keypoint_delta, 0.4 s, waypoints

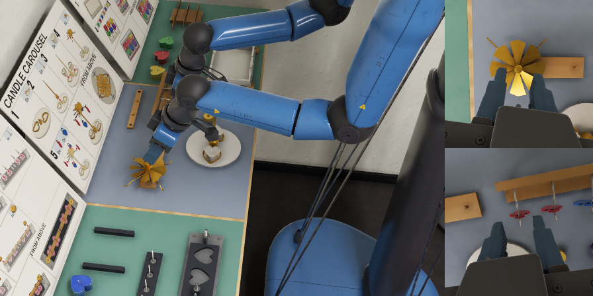R -88 1053 1206, -26 96 3, 12 0 99, 34. L -128 1024 1014, -42 90 12, 28 0 96, 30. Base. Camera 1954, 2 70 71, 100 -3 0

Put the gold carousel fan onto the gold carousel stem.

R480540504501501501501501501 L483539504500500501500501501 B500500500
